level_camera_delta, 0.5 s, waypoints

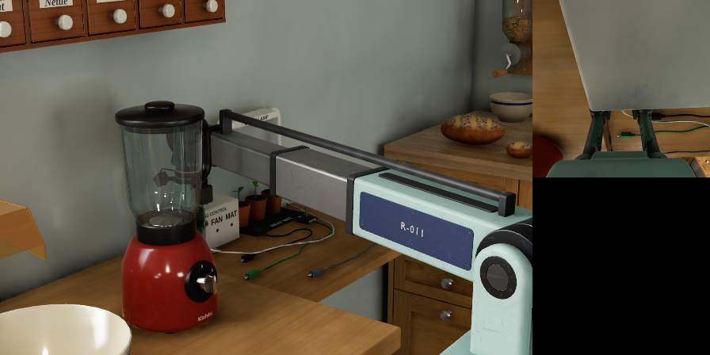R -165 617 1701, 0 100 0, 63 0 78, 27. Camera 645, -1 27 96, 100 2 0

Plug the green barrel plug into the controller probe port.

R511473491500487500500
